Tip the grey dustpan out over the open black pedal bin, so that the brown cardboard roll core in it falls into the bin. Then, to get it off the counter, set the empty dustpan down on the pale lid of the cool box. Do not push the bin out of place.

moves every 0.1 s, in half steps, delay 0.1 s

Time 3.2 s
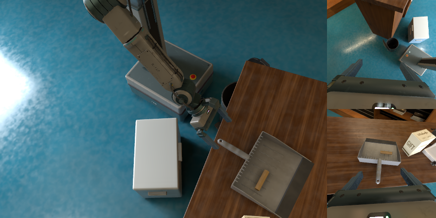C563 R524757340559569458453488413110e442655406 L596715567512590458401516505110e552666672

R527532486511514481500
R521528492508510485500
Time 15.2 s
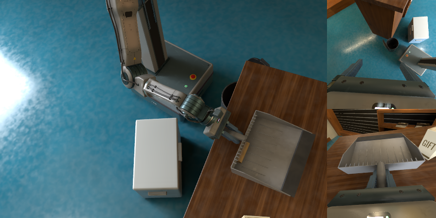C563 R537770348578551464458500409022e429775422 L596715567512590458401515505110e552666672

R457490632499468498500
R457490632501468497500
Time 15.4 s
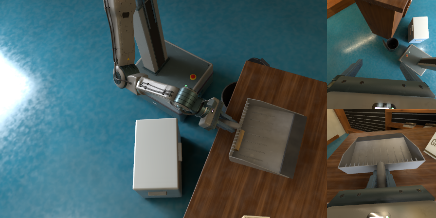C563 R533769359581551472467499406022e420776424 L596715567512590458401515505110e552666672

R455490633501468497500
R455490633501468497500
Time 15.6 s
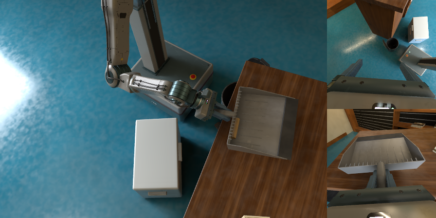C563 R529769371583551480477500403022e411775425 L596715567512590458401515505110e552666672

R455490633499468498500
R454490634499466498500
